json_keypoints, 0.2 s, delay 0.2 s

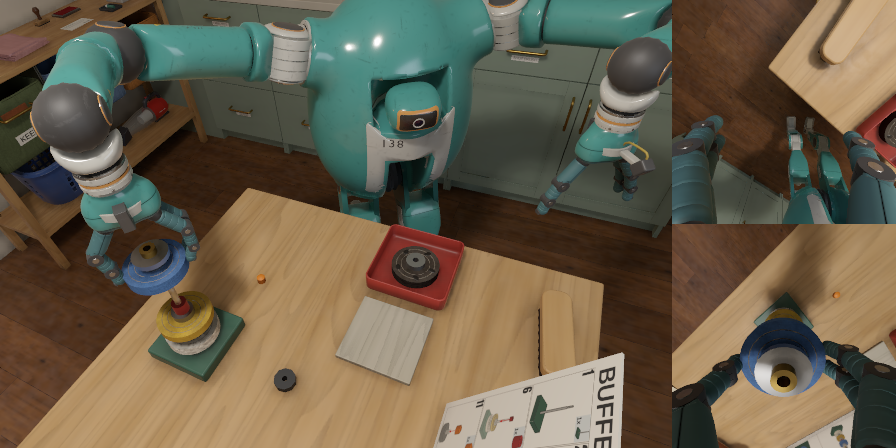R 450 -495 221, 0 0 -100, -26 97 0, 82, tips 0 -52 146, 12 48 147, -12 47 147. L 445 198 150, 0 0 -100, 0 -100 0, 126, tips 0 75 145, 12 -74 147, -12 -74 147. Base. Camera 919 -295 690, -70 10 -71, 21 97 -8
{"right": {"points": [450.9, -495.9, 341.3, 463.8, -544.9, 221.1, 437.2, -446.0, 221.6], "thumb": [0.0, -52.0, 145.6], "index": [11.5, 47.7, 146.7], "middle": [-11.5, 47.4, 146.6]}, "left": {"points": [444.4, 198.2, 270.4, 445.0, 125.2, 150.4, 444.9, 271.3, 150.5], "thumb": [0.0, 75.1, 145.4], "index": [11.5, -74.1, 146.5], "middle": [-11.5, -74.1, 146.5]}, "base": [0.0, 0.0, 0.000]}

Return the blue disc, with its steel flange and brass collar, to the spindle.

{"right": {"points": [449.6, -494.6, 332.2, 460.6, -536.4, 212.0, 437.8, -451.9, 212.4], "thumb": [0.0, -45.3, 145.6], "index": [11.5, 42.5, 146.6], "middle": [-11.5, 41.2, 146.4]}, "left": {"points": [444.2, 198.3, 270.4, 444.7, 125.3, 150.4, 444.7, 271.4, 150.5]}, "base": [0.1, -0.1, 0.000]}
